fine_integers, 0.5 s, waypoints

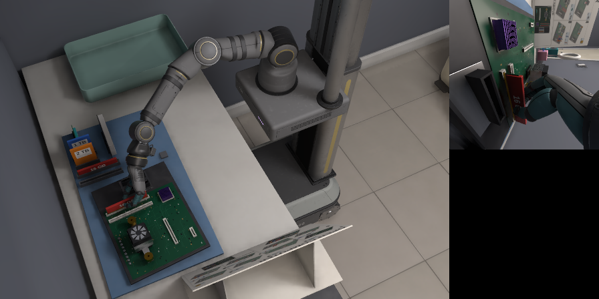R 691 228 58, 67 4 -74, -5 100 0, 13, tips 12 27 104, 20 52 106, 6 52 106. Base. Camera 723 1065 1398, -23 -54 -81, -91 42 -2
69144,22840,5816,-612,24105,254,1282,1237,2666,10417,2017,5201,10556,557,5215,10553,0,0,0

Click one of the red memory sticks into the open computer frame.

69099,22855,6090,-610,24097,259,1027,1266,2898,10439,2017,4896,10557,558,4906,10552,1,7,0
